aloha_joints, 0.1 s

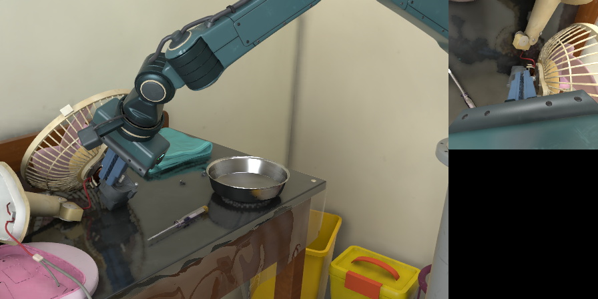R joints -17 58 71 37 30 -69, 645 38 74, 37 -44 -82, 76 -36 54, 5. Camera 536 856 426, -8 -93 -35, -100 7 4
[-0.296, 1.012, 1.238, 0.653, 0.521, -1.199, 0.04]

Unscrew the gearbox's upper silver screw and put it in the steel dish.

[-0.296, 1.011, 1.235, 0.655, 0.524, -1.201, 0.00]
